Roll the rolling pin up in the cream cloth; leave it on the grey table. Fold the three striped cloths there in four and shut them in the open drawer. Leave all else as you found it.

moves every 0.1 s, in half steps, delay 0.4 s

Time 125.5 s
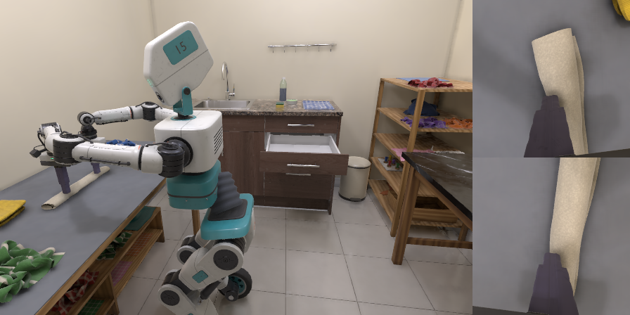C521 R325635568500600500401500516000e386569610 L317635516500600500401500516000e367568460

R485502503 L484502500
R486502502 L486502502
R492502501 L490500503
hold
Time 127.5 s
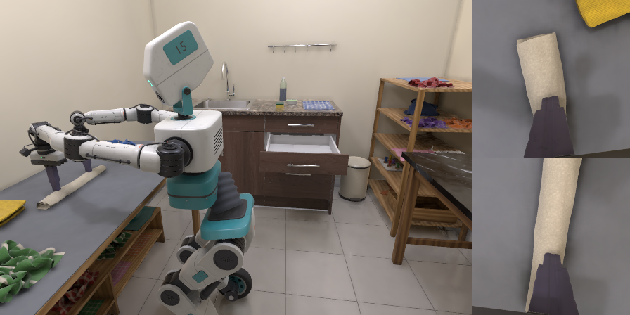C521 R314634570498600501401498516000e383570600 L306634518499600500401499516000e367570473

R500494500 L500494500
R500490500 L500490500
R500486500499500502500 L500486500500500503500
R500482500 L500482500
R500478500500500503500 L500478500500500503500
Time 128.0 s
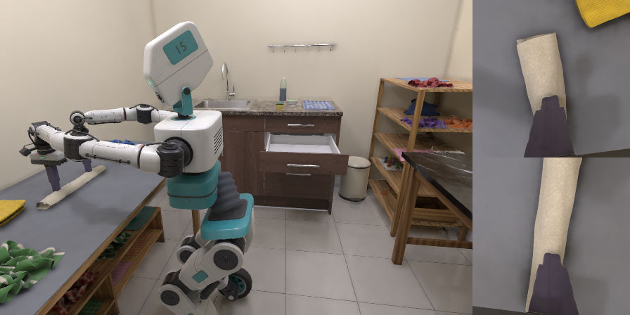C521 R314634570498600501401498516000e383570600 L306634518499600500401499516000e367570473

R500474500502500504500 L500474500502500504500
R500472500501500506500 L500472500502500504500
R500472500 L500472500500500503500e507476495
R500478500500500503500 L500478500500500503500e504480495
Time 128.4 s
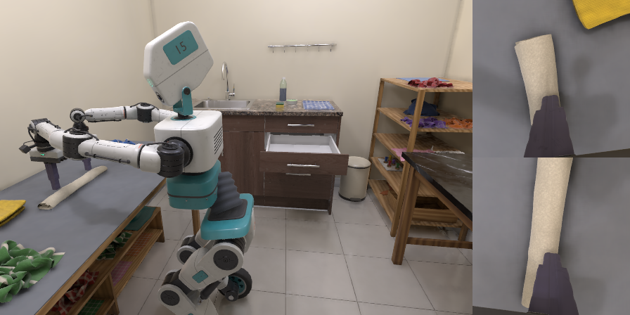C521 R314630570498600500401498516000e383569601 L306630518497600500401497516000e367569472

R498484499500500503500 L500484500500500503500
R500492500 L500492500
hold
R500500500
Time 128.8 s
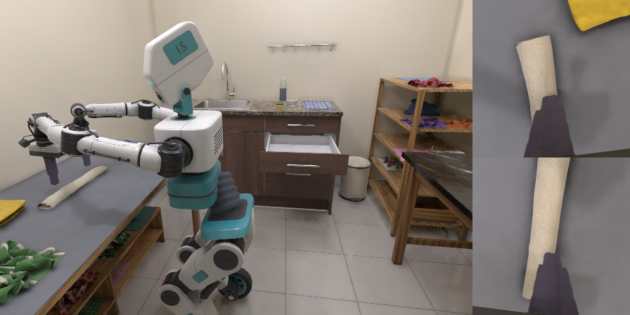C521 R314625570494600501401494516000e384565602 L306624518494600501401494516000e367565470

hold
L500500497
R504496501 L503496490
R510492500 L507490478
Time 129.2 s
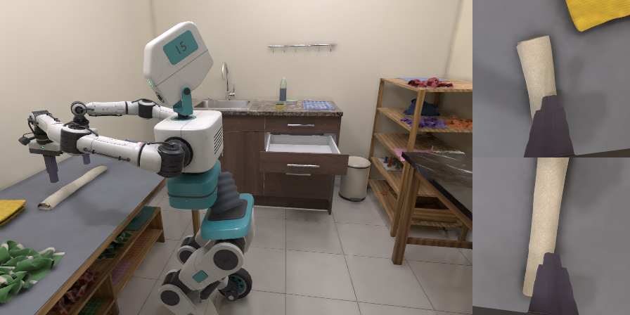C521 R314623570493600501401493516000e385564603 L306623518493600501402493516000e368563469

R514488501 L512486469
R517488501 L514484463
R519486502 L515482458
R522484502 L516480454500500500500
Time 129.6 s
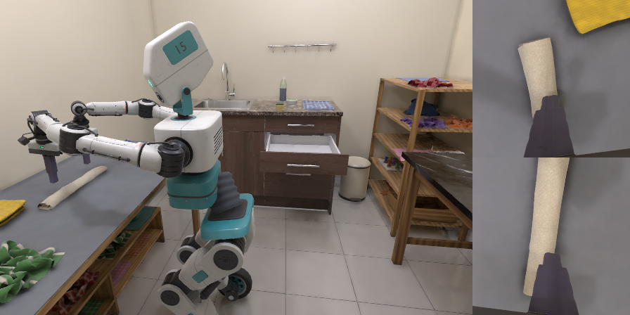C521 R314622570493600501401493516000e385564603 L306622516493600501402493516000e368563468

R523484503 L518480451
R524488501 L518482448
R524490501e512486520 L518484448
R526494503 L518486448
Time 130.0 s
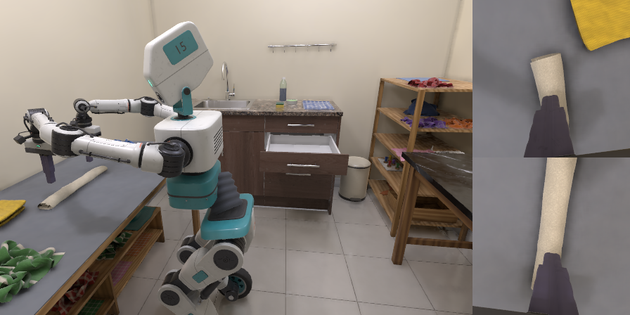C521 R318619570493600501401493516000e386562607 L309619508493600501402493516000e368561458

R529496502 L519488446498500499500e517488452
R530500504 L518490445
R533500503 L519492441496498499500
R538500504 L520492436492498497500
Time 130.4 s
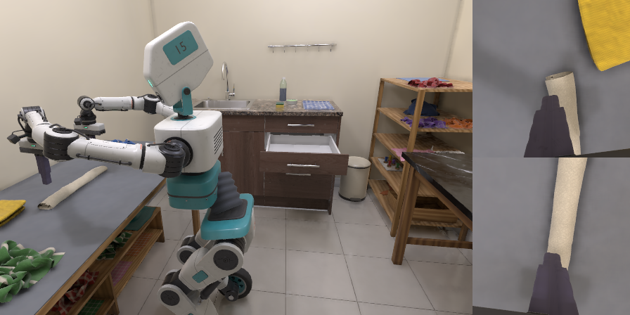C521 R323617570493600501401493516000e389560612 L313615496493600502402492516000e371559445

R542500505500500497500 L522492433490498497500
R546500506 L525492430490496497500
R549500506500500497500 L524492425490496497500
R549500506500500497500 L524492425487496497500e524492466
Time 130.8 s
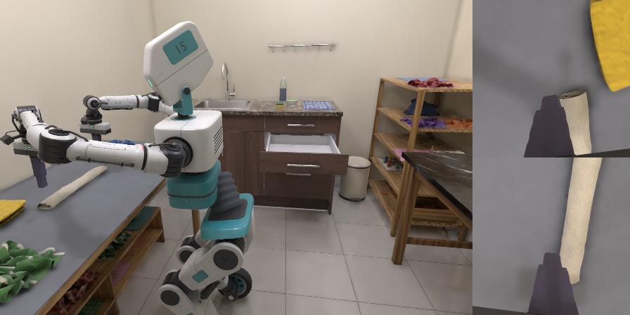C521 R330617571493600501401493516000e392559618 L317613486493600500401493516000e375558434

R549500506501500496500 L524492422484494498500e525490469
R551500507 L525492420482494496500e524494470
R551500507498500496500 L526492419482494496500e524496470
R549500506498500496500 L526492419482494496500e528488471
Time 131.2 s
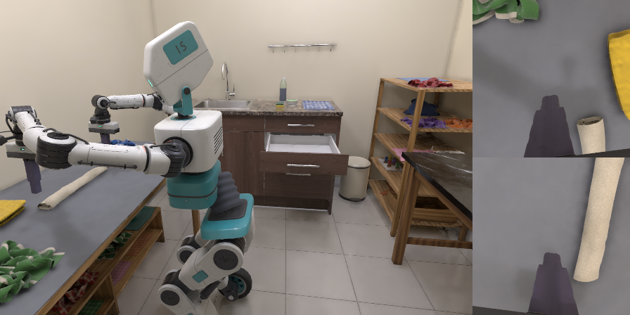C521 R341617572494600501401494516000e396558625 L323611468495600492401496514000e380558425

R546500506 L525492417481494498500e531478474
R546500506501500496500 L525494417480494497500e534476476
R543500506 L526494419480492497500e527488478
R539500505500500497500 L526494419480492497500e526498477
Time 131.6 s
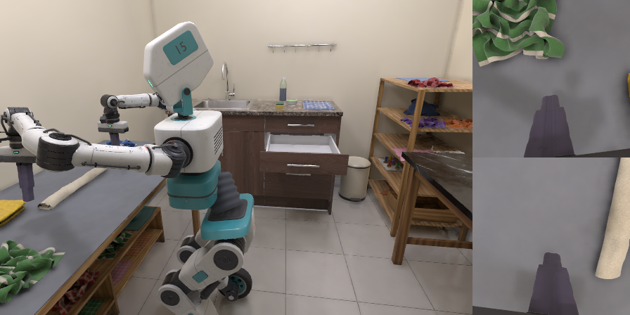C521 R352617574496600500401496516000e401558631 L328609451498598479400500509000e386556418

R535500504500500497500 L525494420478492498500
R532500505 L524492422480492499500
R525500504500500497500 L522494423480492499500
R519500502 L524496425480492499500
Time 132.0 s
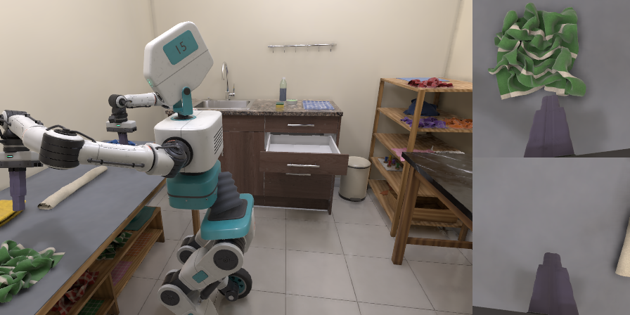C521 R361617575498600501401498516000e405558635 L334607432501594465400502504000e392553412

R509500502 L521496428480492499500
R504500501 L521494432481492498500e521504483
L520494436483492499500e521498486
L518496438483492502500e521498486
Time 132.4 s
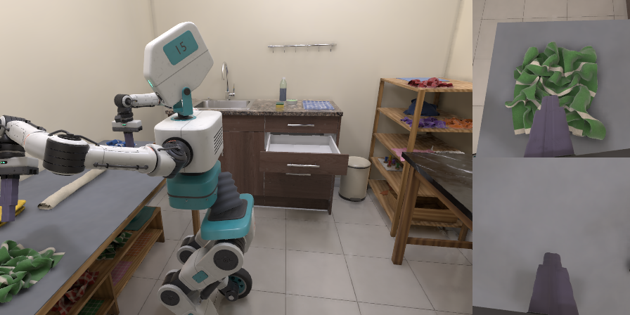C521 R367617576499600500401499516000e408558638 L338606417503588453400503498000e398554407

L517496442484494500500e521500486
L515496448486494499500e516500490
L513498454487494500500e515500491
L511498460489496501500e511502493
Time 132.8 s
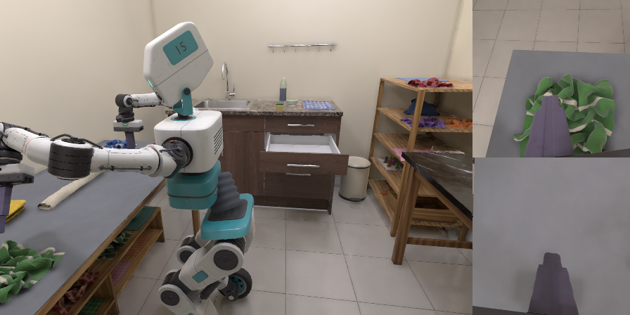C521 R369617576500600500401499516000e409559639 L343605402507581442400503492000e403555403

L510496467492496501500e512504492
L510498475493496499500e507504495
L505498484e504500498
hold
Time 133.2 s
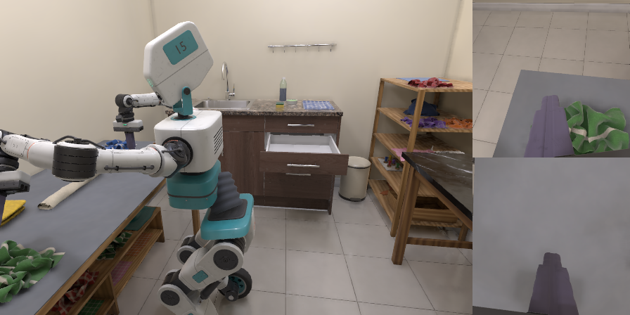C521 R369617576500600500401500516000e409558639 L347605389510574433401501486000e407556400

L500500500
hold
hold
hold
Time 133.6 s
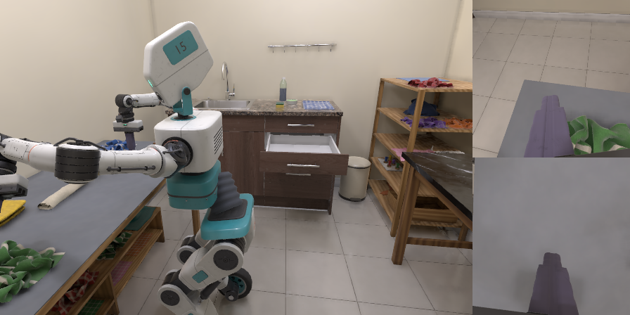C521 R369617576500600500401500516000e409559639 L349604385511571431401501484000e408556399

B500500502
B500500509
B500500519
R498500499 L501500498 B500500530
B500500540
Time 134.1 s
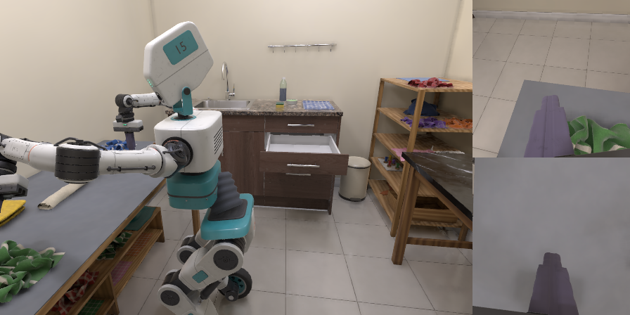C521 R369617576500600500401500516000e409558639 L349604385511571430401501484000e408556399

L501500498 B500500548
R501500498 L501500498 B500500556
B500500563
B500500569
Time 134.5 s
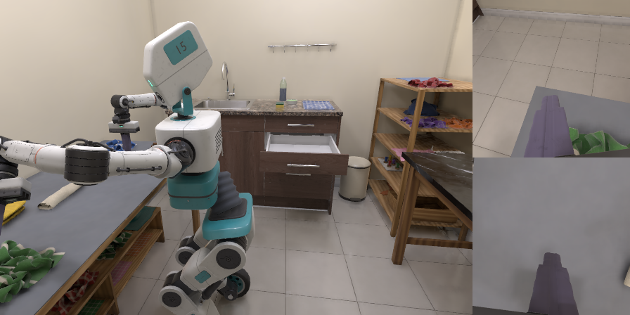C521 R366617571500600500401500510000e402558636 L356604379515571431402501479000e415556396

R498500499 L503500500 B500500573
B500500577
B500500579
B500500580
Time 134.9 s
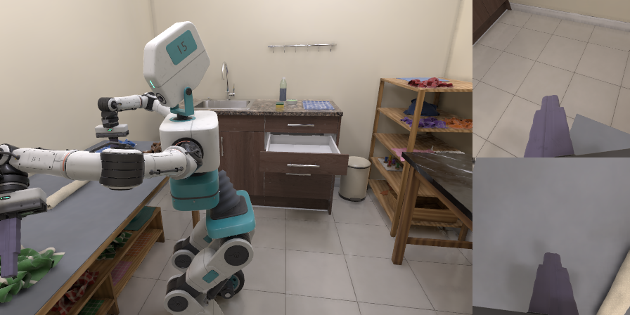C521 R358617551500600500400500491000e384558624 L386604361528571435408501461000e437556390

L500500500 B500500579
B500500576
B500500573
B500500568
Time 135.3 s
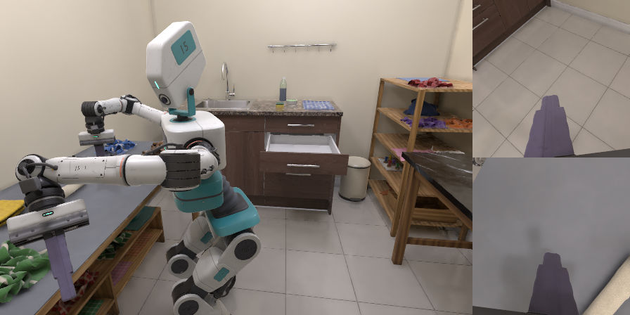C521 R354617525500600500405500468000e363558603 L426604347542571444420501440000e469556387

B500500563
B500500556
L497500500 B500500548
B500500539
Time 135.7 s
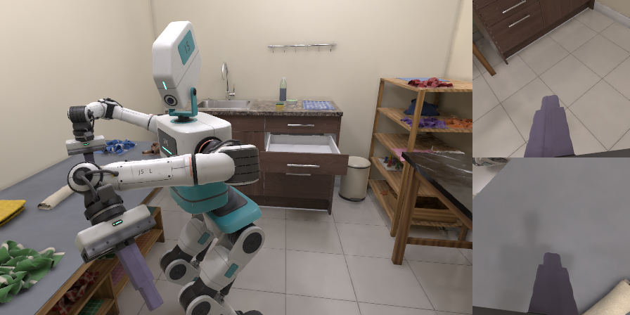C521 R356617503500600500414500449000e347558577 L463604343553571454434501425000e500557392

R499500502 B500500529
B500500519
L497498500 B500500509
R500500503 L496500499
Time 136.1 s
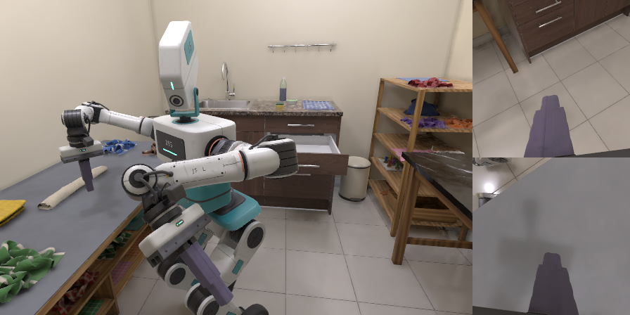C521 R361617483499600500425500434000e339558556 L496604346561571464449501414000e522556401

hold
R500500500
hold
hold
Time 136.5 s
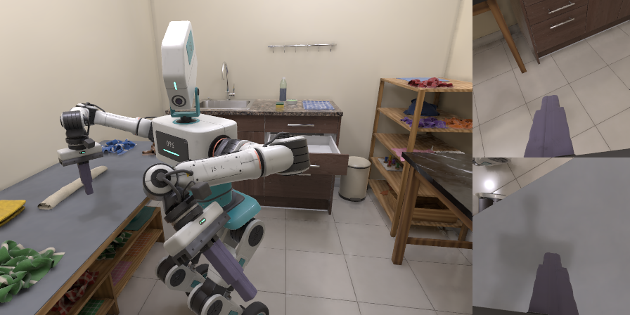C521 R363617478499600500428500430000e337558548 L505604348562571468453501412000e530556405

hold
R492500497500498500500 L488500503504506501500
R486500492499496502510 L474500507507510501510
R480500487499494502508 L464500510510514500507
R476500486499492502509 L461500510512516501500
R474498485499492502500 L456500511513518500500
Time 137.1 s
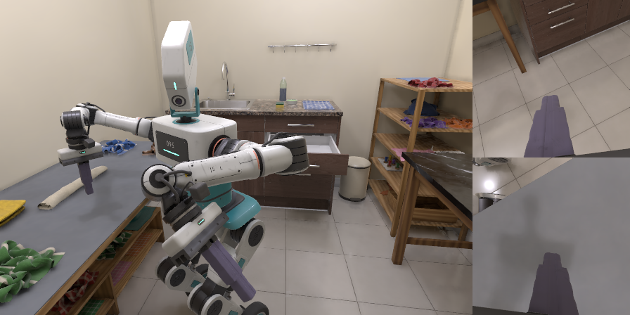C521 R363617479500600500428500430000e337558548 L504604348563571468453501412000e529556404

R471498482498490503504 L452500513514520501505
R468500480498488503500 L449500513514522501500
R465500480498488503505 L446500513514524501506e473480499
R463500479498490503500 L439500516516526502500
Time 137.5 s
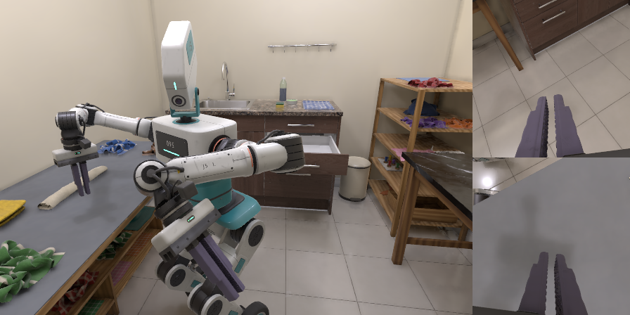C521 R359617476499600499431499427009e337559548 L497604350559574467445506417004e526555404

R462500477498488503505 L436500516516526502503
R460498476496488505500 L436502516516528502500
R460498476496488505506 L435500518516530500503
R460498476498488503500 L432500518516532500500
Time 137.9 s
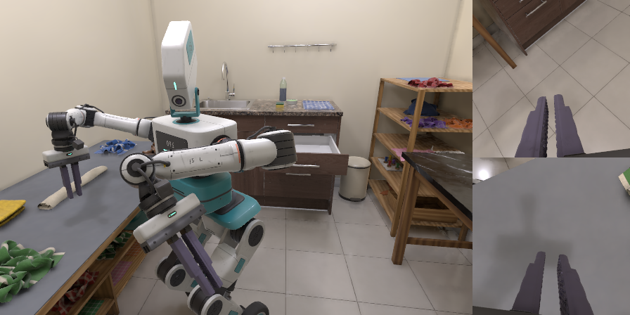C521 R352616472497600497438496422018e337560546 L486604353553577465432515428010e521551403

R459500475499486504505 L431500517514532501503
R460500473498486506500 L432500518514532501500
R459498475496488505505 L431500519513532500503e465486503
R459498475496488505500 L431500519513534500500e465486503
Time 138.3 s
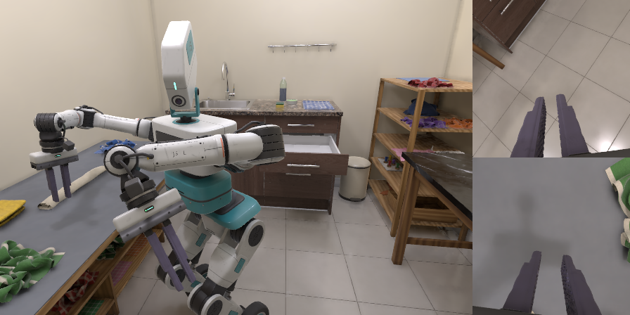C521 R344616467495600495445493417029e337561544 L472604356545582464418522447016e514549402

R460500476498488506505 L431500519513534500503e465490503
R460500476499488504500 L434502519511532499500
R463500476498488503504 L434500519510532500503
R465498477496488505500 L437500519508532499500
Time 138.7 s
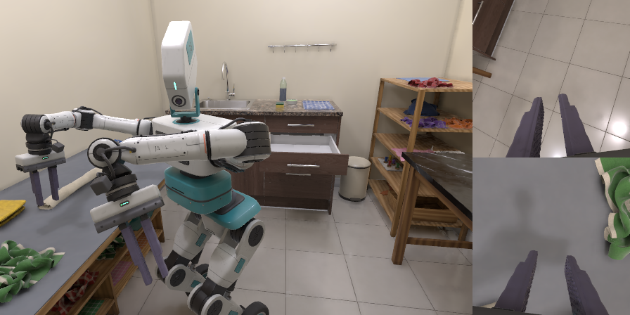C521 R335616461493599493454491412039e337562540 L457604360536586463408526471022e506546402

R468498480498490506504 L438500520508532499500
R468498482499490504500 L442500518508530496500
R471500485500490503500 L445500518508530496504
R474500485499492504500 L447500522507528498500e469494506
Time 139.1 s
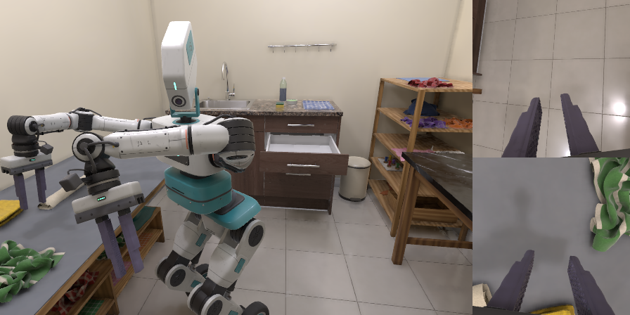C521 R327616457491599492462489408048e338562536 L444604364529588463404529494028e497545402

R478500485498494503504 L449502523507528498500e468494508
R483498489499496502500 L449502526508528496500e467498507
R486500492499496502500 L448504527509530495505e464502507
R492500494 L448506533509530495500e465502508
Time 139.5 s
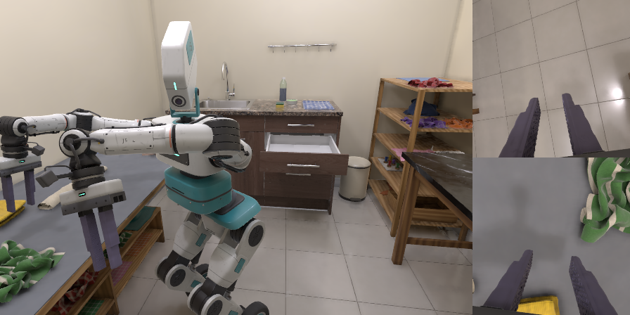C521 R320616453489599490470487406052e339563532 L430604368522590463407530519032e489545403

L449506536511530496500
L449508539511532496500
R500500500 L448508540511532496504
L448510543511532496500
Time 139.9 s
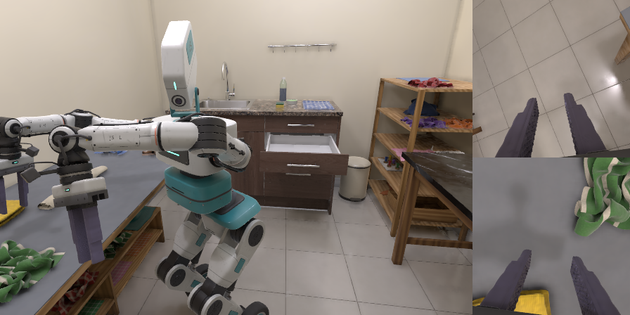C521 R315616449488599488475485404056e340563530 L417605374516592465415531543037e481544405

L448510543512532494503
L450510544514532496500e459506516
L450510547512532497500e464504517
L452510548511532499500
